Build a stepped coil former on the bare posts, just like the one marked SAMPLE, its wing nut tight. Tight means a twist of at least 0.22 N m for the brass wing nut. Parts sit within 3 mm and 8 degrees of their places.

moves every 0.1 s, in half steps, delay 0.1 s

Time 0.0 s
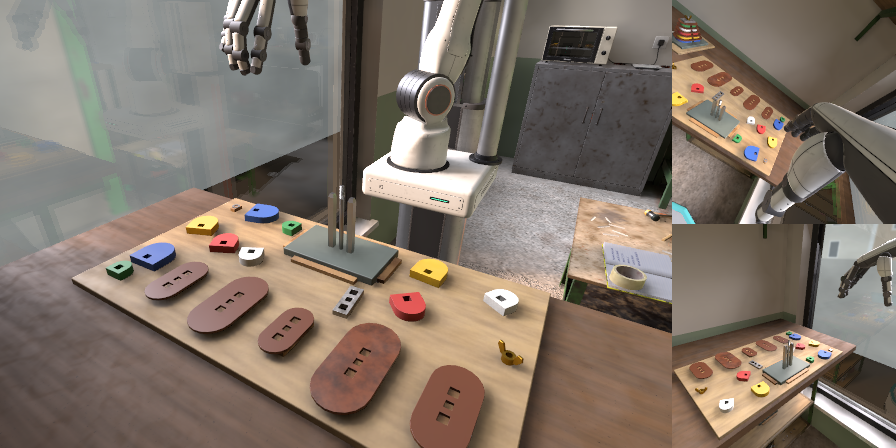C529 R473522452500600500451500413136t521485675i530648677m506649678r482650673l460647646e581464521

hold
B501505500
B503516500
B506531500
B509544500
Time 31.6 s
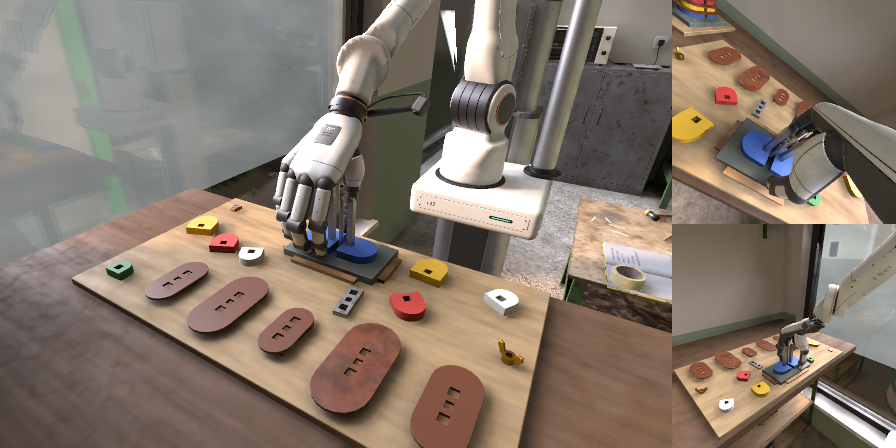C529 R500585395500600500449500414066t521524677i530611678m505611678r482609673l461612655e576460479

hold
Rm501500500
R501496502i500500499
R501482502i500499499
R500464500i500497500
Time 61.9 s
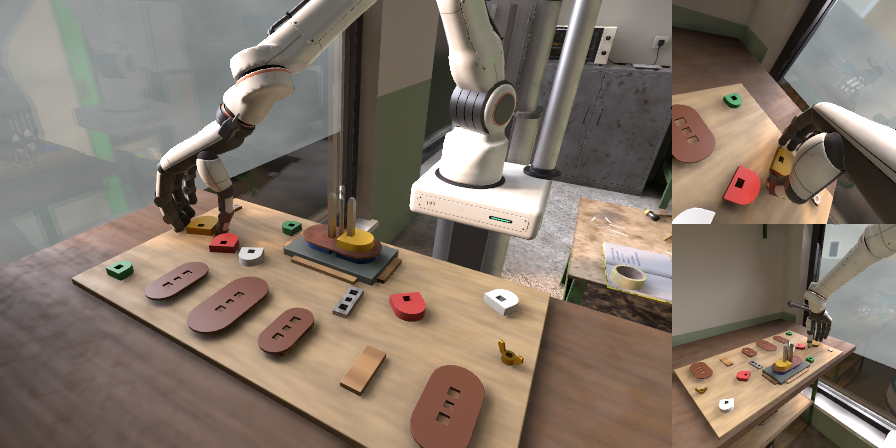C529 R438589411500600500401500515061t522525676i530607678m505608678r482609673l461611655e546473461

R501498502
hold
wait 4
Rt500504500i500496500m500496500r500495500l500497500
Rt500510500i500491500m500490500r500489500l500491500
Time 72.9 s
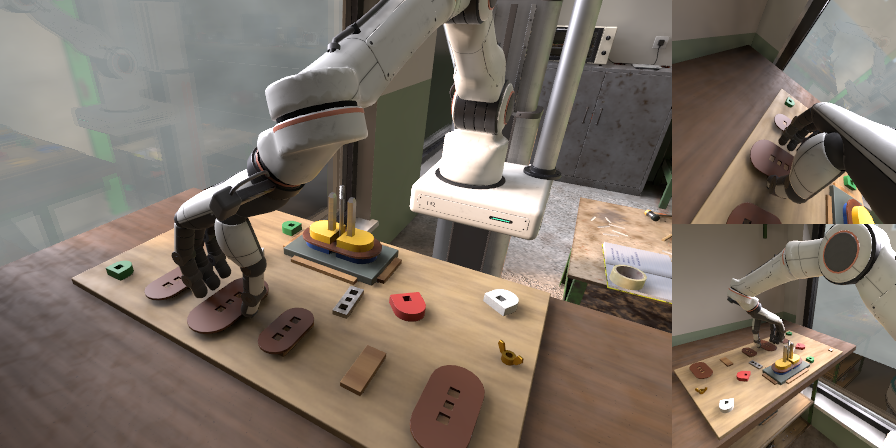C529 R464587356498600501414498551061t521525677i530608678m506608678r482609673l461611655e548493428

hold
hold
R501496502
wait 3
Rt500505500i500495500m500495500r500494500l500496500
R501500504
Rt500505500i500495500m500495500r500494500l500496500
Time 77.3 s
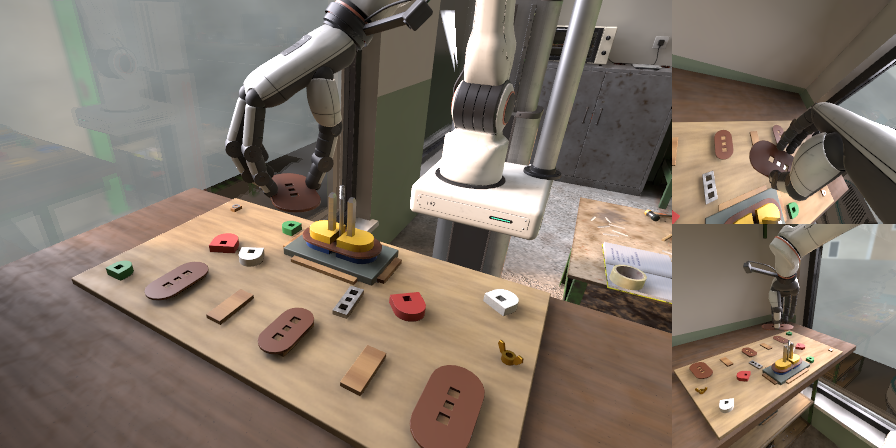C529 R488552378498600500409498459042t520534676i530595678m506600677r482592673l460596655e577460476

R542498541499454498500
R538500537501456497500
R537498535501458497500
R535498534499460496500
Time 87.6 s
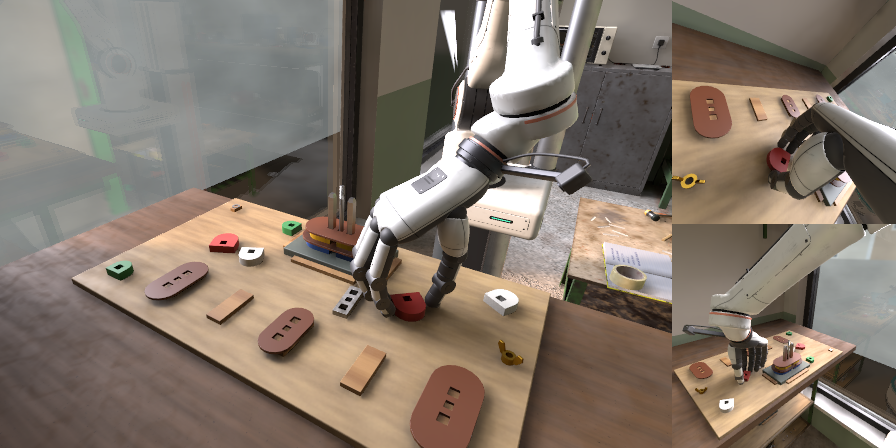C529 R527588358500600500402500482045t521534676i530599678m506600678r482599673l461602655e577466453

Rt501518496i500491498m500495499
Rt501514497
Ri499491498m500495499
Rt501513497m500494499l500499500
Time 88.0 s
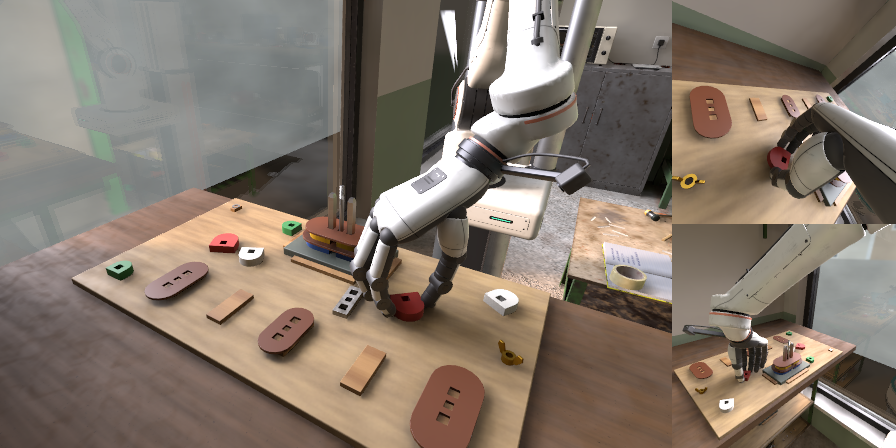C529 R527589358500600500402500482039t522539676i530599678m506600678r482595673l461598655e577467453

R499492503i499490498r500499500
R500480504t501514497
R494454511500494500500
R487432522500484500500
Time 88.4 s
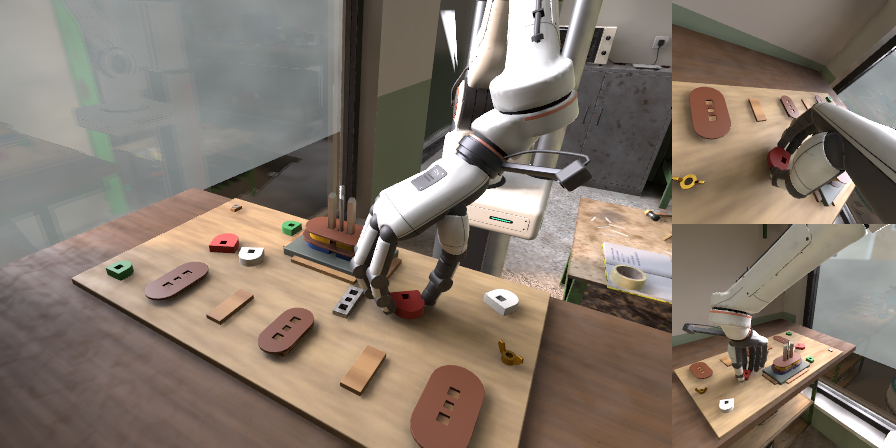C529 R527587358500600500402500482039t522539676i530598678m505599678r482594673l461597655e577466454

R476416544499468498500
R466410561499454498500
R466422561500456500500
R469438553500462500500
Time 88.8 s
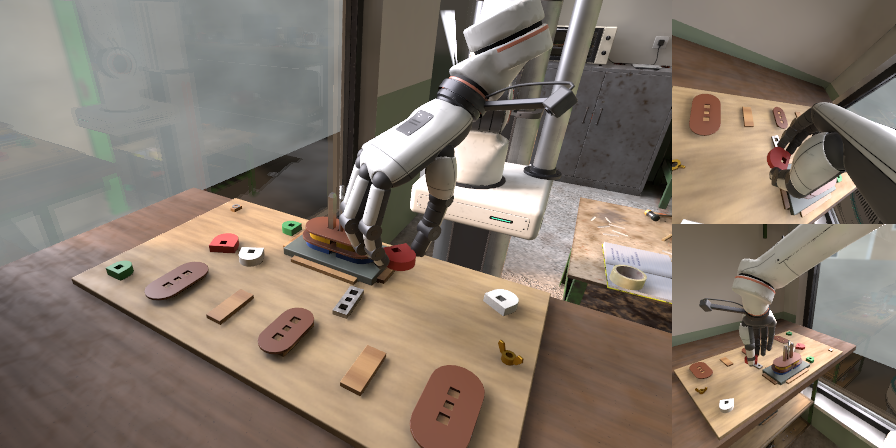C529 R521568368501600500410500456039t522539676i530598678m505599678r482594673l461597655e581460478

R473450547500466500500
R475454544500468500500
R475462544502468499500
R476470542502470499500
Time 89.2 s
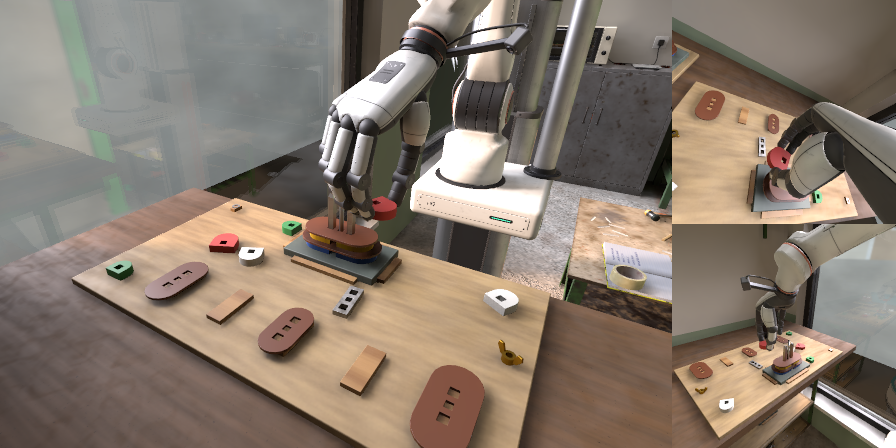C529 R516558377501600500423500436039t522539676i530598678m505599678r482594673l461597655e585460487

R476476542500470500500
R477480539500470500500
R480490536500472500500
R483500528500478500500
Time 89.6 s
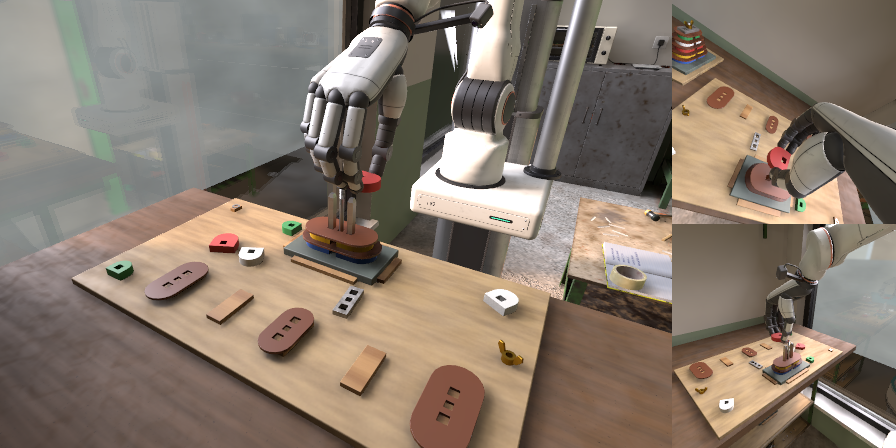C529 R510553386501600500442500418039t522539676i530598678m505599678r482594673l461597655e589460492

R491510516
R498512505500498500500
R501508502
hold
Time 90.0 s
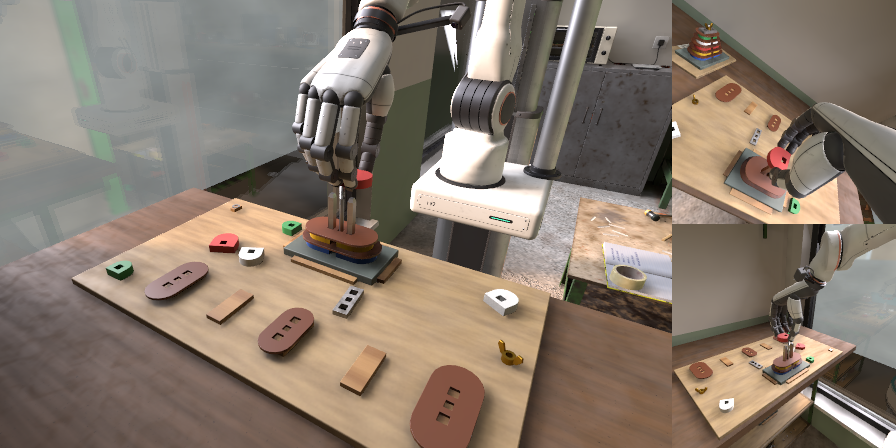C529 R509554389501600500448500414039t522539676i530598678m505599678r482594673l461597655e589460491

hold
hold
Rt500514497i500491498
hold
hold
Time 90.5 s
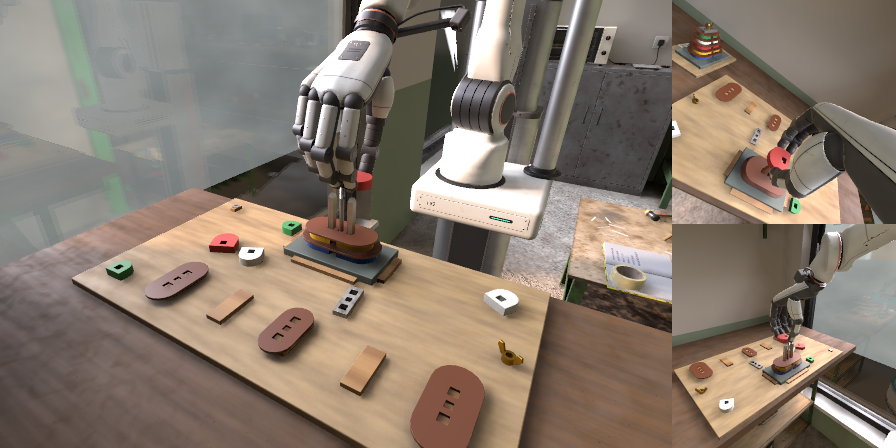C529 R509555389500600500448500414039t521539676i530598678m505599678r482594673l461597655e589460491

hold
R500506500501498502500
R500512500501496502500
R503516501501494502500
R501516504
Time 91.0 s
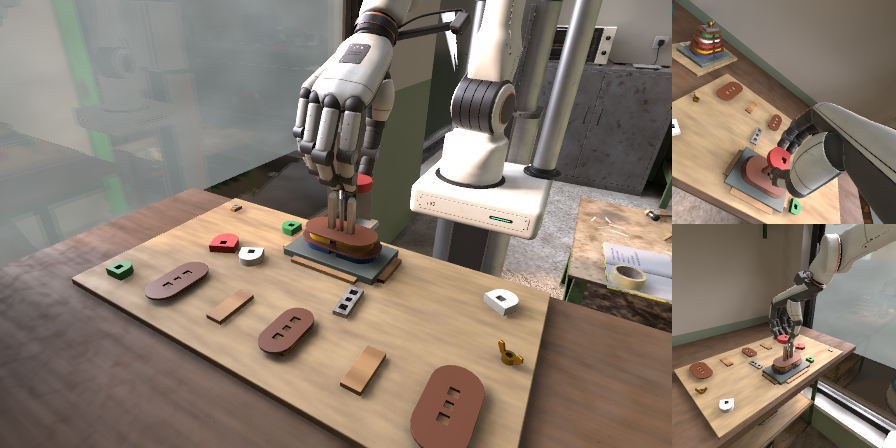C529 R509556389499600500450500413039t521539676i530598678m505599678r482594673l461597655e589460491

R501518504500498500500
R501520502
R500520500
R500520500
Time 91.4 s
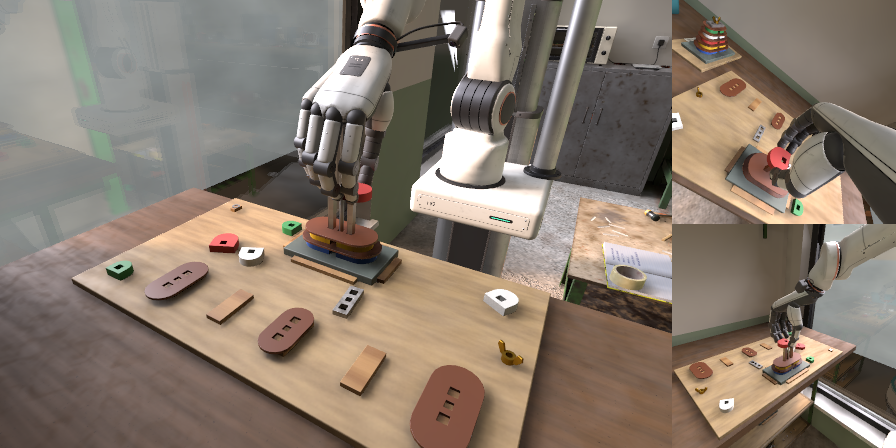C529 R509560390499600501452500412039t521539676i530598678m505599678r482594673l461597655e588460490

R501518502
R501520502
R500524500
R500530500
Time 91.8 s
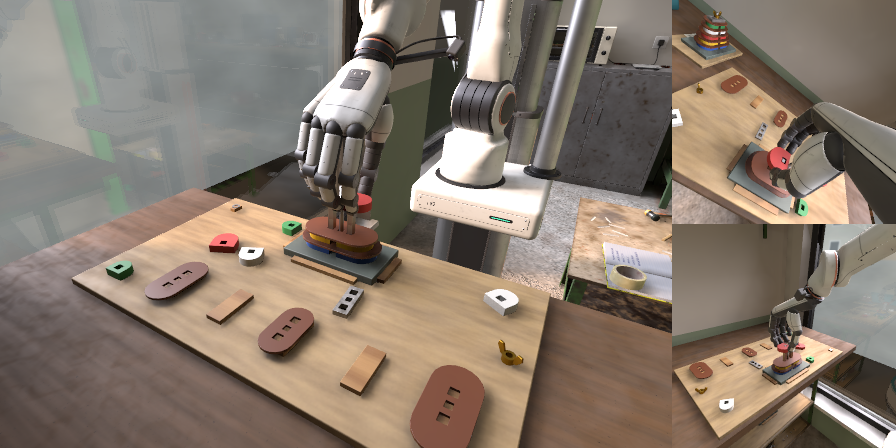C529 R509565390499600501452500413039t521539676i530598678m505599678r482594673l461597655e587460489

R500536500
R501538502
R499530503
R498520501
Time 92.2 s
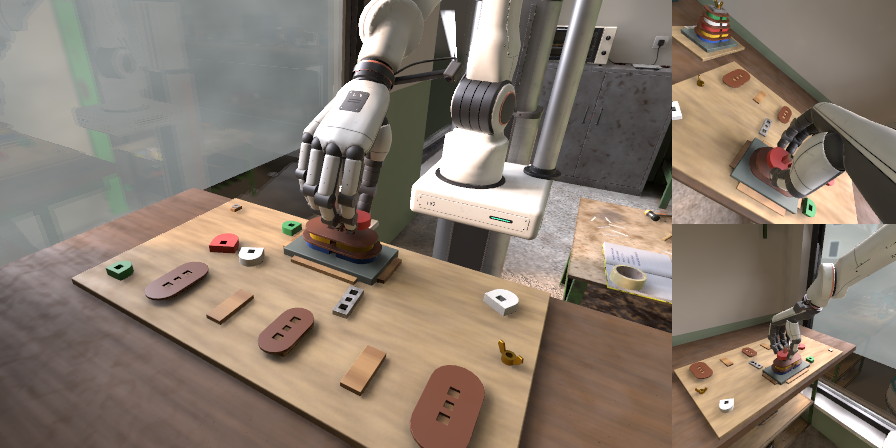C529 R509573389499600501452500412039t521538676i530598678m505599678r482594673l461597655e584460485

R501512502
R501508502
R500506500
hold
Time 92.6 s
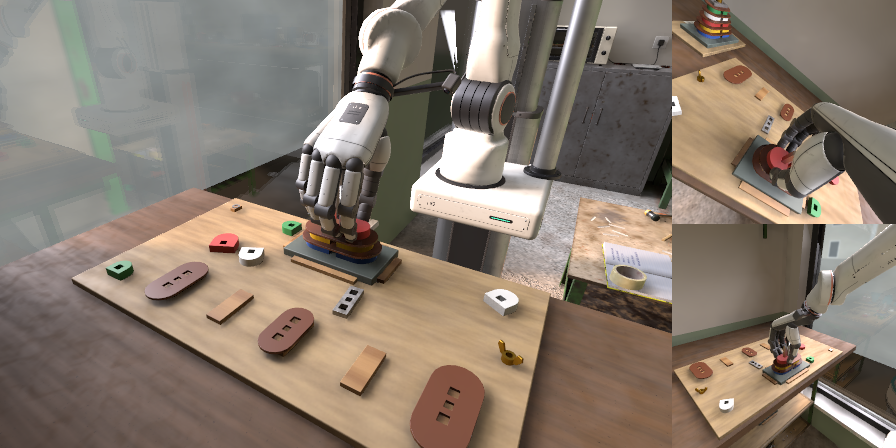C529 R509576389499600501452500413039t521538676i530598678m505599678r482594673l461597655e583460484

hold
Rt500511498i500494499m500496499
Rt500504499i500498499m500499499
Rt500499500i500501500m500501500r500501500l500501500
Rt500499500i500501500m500501500r500502500l500502500
Rt500498500i500502500m500502500r500503500l500503500
R501500502t500498500i500502500m500503500r500503500l500503500
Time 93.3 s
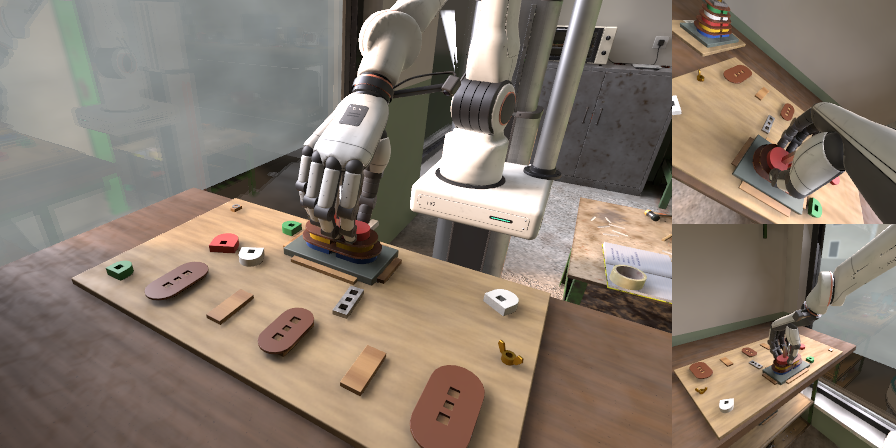C529 R509576389499600501452500413042t521536676i530599678m505600678r482595673l461598655e583460484

Rt500493500i500506500m500506500r500507500l500507500
Rt500493500i500504500m500503500r500509500l500508500
Rm500502500
hold
